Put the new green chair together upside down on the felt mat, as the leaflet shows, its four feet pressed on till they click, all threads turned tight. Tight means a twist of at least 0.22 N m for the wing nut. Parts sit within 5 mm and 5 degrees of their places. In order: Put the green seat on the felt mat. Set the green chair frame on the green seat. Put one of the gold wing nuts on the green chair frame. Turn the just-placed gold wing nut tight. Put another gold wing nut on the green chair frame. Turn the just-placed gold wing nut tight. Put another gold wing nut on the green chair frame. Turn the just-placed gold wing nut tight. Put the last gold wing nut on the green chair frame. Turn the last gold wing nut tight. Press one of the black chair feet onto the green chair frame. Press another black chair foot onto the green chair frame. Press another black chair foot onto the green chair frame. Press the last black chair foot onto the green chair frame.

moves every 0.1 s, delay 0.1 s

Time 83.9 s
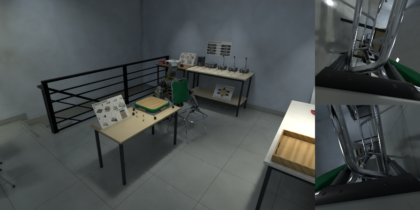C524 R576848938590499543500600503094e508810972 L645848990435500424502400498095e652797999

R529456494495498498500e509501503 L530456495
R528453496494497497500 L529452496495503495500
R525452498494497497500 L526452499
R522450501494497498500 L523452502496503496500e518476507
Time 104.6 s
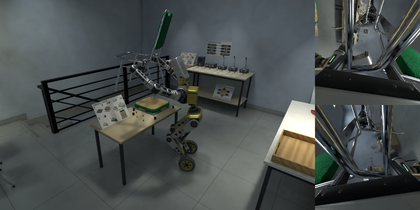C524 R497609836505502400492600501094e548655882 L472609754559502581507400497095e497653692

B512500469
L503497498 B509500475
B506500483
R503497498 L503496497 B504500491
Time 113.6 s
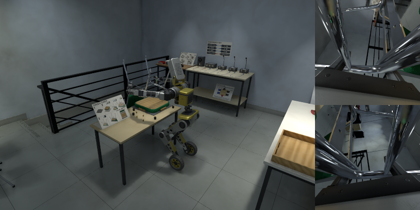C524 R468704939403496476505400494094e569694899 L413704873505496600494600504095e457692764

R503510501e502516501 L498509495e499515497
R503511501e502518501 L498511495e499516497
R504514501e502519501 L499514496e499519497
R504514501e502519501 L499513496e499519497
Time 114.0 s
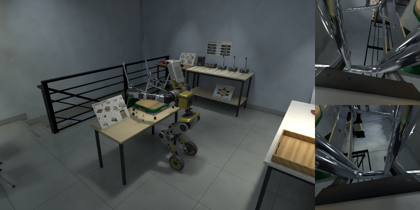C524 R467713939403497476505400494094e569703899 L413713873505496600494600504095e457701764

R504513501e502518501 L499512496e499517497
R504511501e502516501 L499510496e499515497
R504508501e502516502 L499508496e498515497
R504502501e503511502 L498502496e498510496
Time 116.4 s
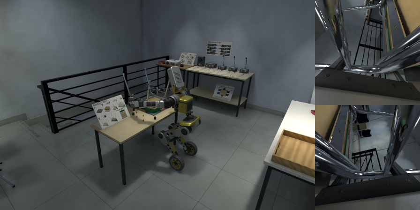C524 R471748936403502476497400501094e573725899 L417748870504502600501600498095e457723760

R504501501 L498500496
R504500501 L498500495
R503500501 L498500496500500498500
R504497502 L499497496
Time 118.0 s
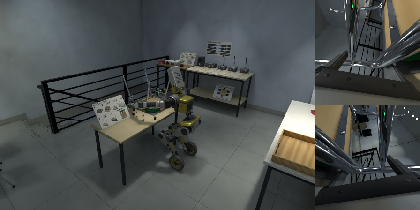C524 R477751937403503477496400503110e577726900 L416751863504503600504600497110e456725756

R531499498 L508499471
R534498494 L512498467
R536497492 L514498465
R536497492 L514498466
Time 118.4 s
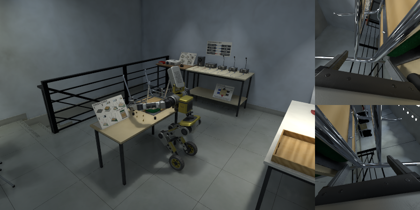C524 R491751935403503477496400503110e592724903 L420751850504503600504600497110e454723740

R530498494 L512499472
R521499496 L508499480
R510500498 L504500490
R503500499
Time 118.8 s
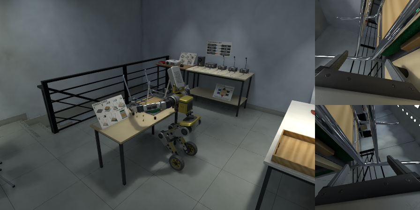C524 R503750933403503477496400503110e606721902 L425750839504503600504600497110e455722726

hold
hold
Le499496502
R499497500e498494501 L500497500
R500493500e498490501 L500493500e500492500
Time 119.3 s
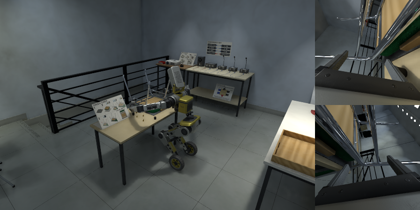C524 R503750933403503477496400503110e607721902 L425750839504503600504600497110e455721725

R500488500e499487500 L500488500e500488500
R500485500e500484500 L500484500e500484500
R500480500e500480500 L500480500e500481500
R500475500e501477500 L500476500e500477500
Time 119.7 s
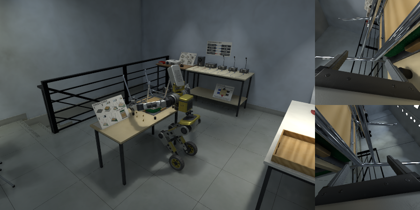C524 R503744933403503477496400503110e607713902 L425744839504503600504600497110e455714725

R500472500e502476500 L500473500e500475499
R500476500e501478500 L500476500e500477499
R500479500e500479500 L500478500e500479500
R500479500e500479500 L500479500e500479500
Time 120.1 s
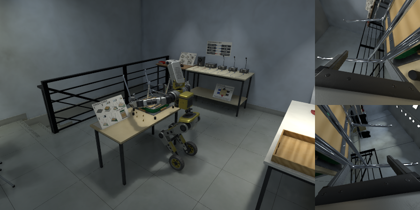C524 R503734933403503477496400503110e607705902 L425734839504503600504600497110e455706725

R500479500e500479500 L500479500e500479500
R500479500e500479500 L500479500e500479500
R500478500e500479500 L500478500e500478500
R500478500e500478500 L500478500e500478500
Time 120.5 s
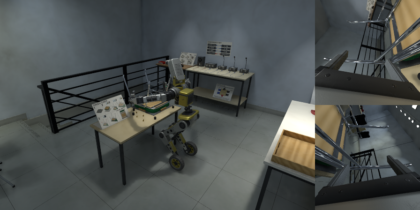C524 R503725933403503477496400503110e607696902 L425724839504503600504600497110e455696725

R500479500e500478500 L500479500e500478500
R500480500e499480500 L500481500e500480500
R500480500e499480500 L500480500e500480500
R500479500e499479500 L500479500e500479500
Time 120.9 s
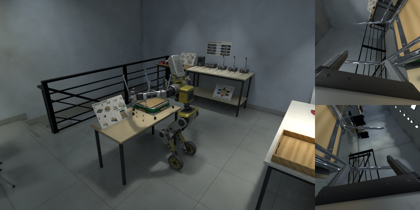C524 R503714933403503477496400503110e607684902 L425714839504503600504600497110e455684725

R500478500e500478500 L500478500e500478500
R500478500e500477500 L500477500e500477500
R500478500e500477500 L500478500e500478500
R500479500e500479500 L500479500e500479500
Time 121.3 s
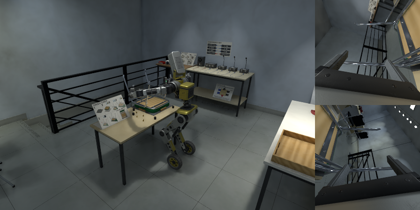C524 R503705933403503477496400503110e607676902 L425705839504503600504600497110e455677725

R500479500e500480500 L500480500e500479500
R500479500e500479500 L500479500e500479500
R500480500e499479500 L500480500e500479501
R500483500e498480500 L500483500e500481501
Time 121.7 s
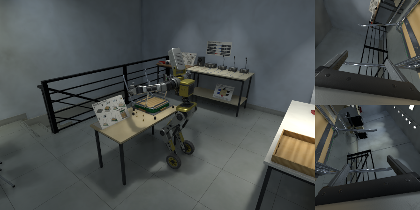C524 R503696933403503477496400503110e607667902 L425696839504503600504600497110e455667725

R500487500e498484500 L500487500e500485501
R500492500e499490500 L500492500e500490500
R500496500 L500496500
hold
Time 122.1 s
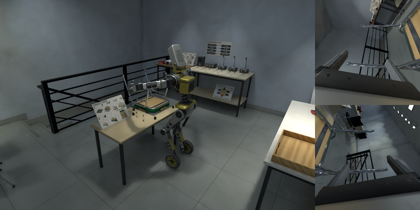C524 R503690933403503477496400503110e606660902 L425690839504503600504600497110e455661725

hold
hold
B499500500
B491500500
B477500500
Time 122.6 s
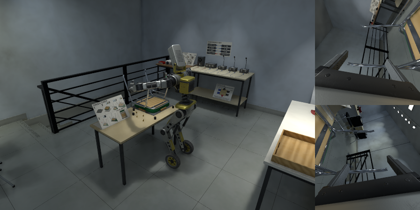C524 R503690933403503477496400503110e607660902 L425690838504503600504600497110e455660725

B463500500
B456500500
B460500500
B474500500
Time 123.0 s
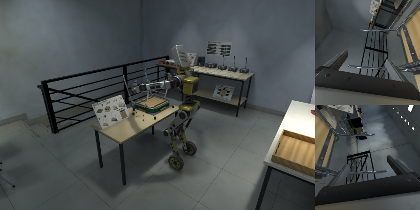C524 R515689924403503477496400503110e618660894 L437689830504503600504600497110e466660717

L498501501500500500500
L498502502
hold
hold
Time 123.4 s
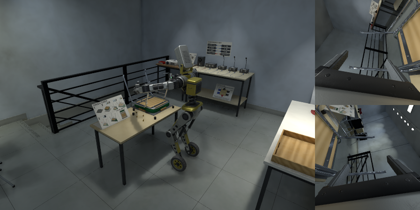C524 R520690920403503477496400503110e624660890 L442690826504503600504600497110e472661713

hold
hold
R507507496504498502500 L504503494500500504500
R516516492510495505493 L509506486501499509495
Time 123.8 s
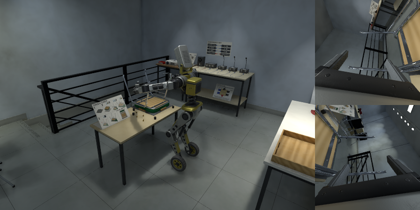C524 R520689920403503477496400503110e623660890 L442690826504503600504600497110e472661713

R526525487517493509500 L515509477502498514500
R533532483522491512488 L519511470502498519493
R538535481525492513500 L521513466500498521500
R539534481527493513494 L521513465500498522495
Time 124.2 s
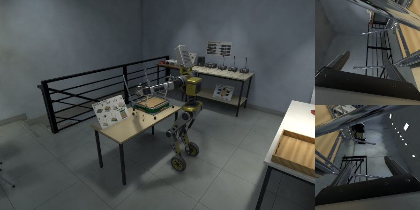C524 R530700915406498467510403479096e626665889 L448693817501502600483599499101e475664701

R540531481528494514500 L521513464499498523500
R539529482528495514494 L521513463498498523495
R538526482529497513500 L521512463496498524500
R537524483529498513493 L520511462495499525493
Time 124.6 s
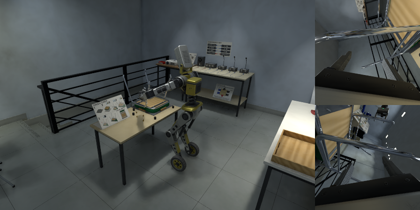C524 R548714907410494457532424444084e630671886 L458699800497504600451587495091e484666686

R536522483529498513500 L520511461493500526500
R535519484530499512493 L519510461491500526493
R533516484531500511500 L518509463490502525500
R532514484531500510494 L516509464489503525494
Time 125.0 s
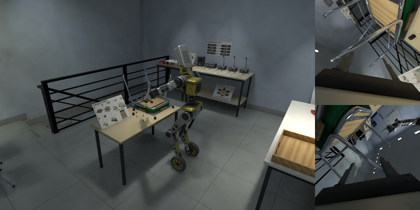C524 R565724899412497453545463419070e637672884 L466704783492513599421560486077e494659672

R529513484531500509500 L513508466487505524500
R527511484531500508493 L512506469486507523493
R525509484532499506500 L510506473485508522500
R523507483532498505493 L508506475485510521493
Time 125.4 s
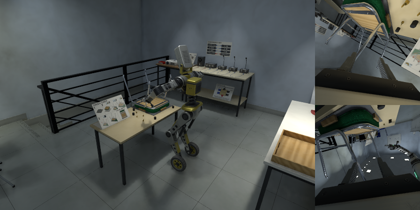C524 R579730891411508454546517413057e648665880 L474708766491531595403519485064e507646664

R520506483532497504500 L506505477485512520500
R517506483532495503493 L505505480485513519494
R514505482532493501500 L504505483486515518500e506483500
R511504481531492500493 L504505485486516518494
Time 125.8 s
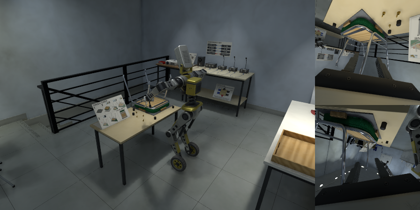C524 R588733884413525457549559435043e655655877 L476710757496550586401487503051e511637663

R508504481531490500500e515481489 L502506487486517518500
R505505481530488499500e513483488 L502507490487518517494
R502505480529486498500 L501508492488519516500
R500505479528484497500 L501509493489520515495
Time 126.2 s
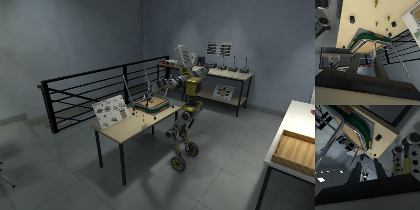C524 R591735876419542460555578471036e659648873 L477712752501565576410467529039e510632665

R497506479527483498500 L500510494489520515500
R495507479525482497497 L500511496490520516500
R493507479524480496500 L501512499491521516500
R492508479523479496500 L501513500492521516500
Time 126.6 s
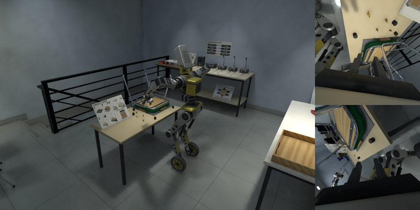C524 R590738867431562462559578520033e662643870 L478717749506578563434456561034e506629668

R491508481520480497500 L500515501492521516500
R491507483517482497500 L500516502492521516500
R492506486514485497500 L500516503493521515500
R493505488511487498500 L501516504494520515500
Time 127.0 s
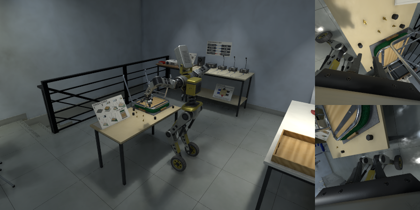C524 R586741858446577466550562560033e659641872 L478723750504586550470453583034e500630672

R494505491509489499500 L501516504495517514500e489512505
R494505492508490499500 L500516504496515513500
R494504491507490498500 L500517505496515513500
R494504491508490498500 L501517505496515513500
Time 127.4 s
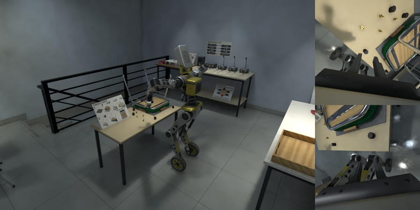C524 R583743854453583469539551577033e655642876 L478731752498590543504457590034e495635674

R492506490509488498500 L501517505496514513500
R490507488511485497500 L501518506496514514500
R486509484514480497500 L500517506497513513500
R483512481516476496500 L500517506497512512500
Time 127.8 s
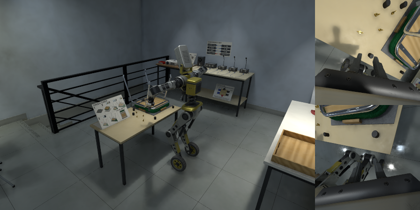C524 R579746849462588472524538589033e653650878 L479739754489592538532467589034e496654670

R481514481516474496500 L502521507496513515500
R480514481516473496500 L503525509496515518500
R479513480516474496500e468561495 L503527510496515519500
R480513481514476495500 L502525510496514518500
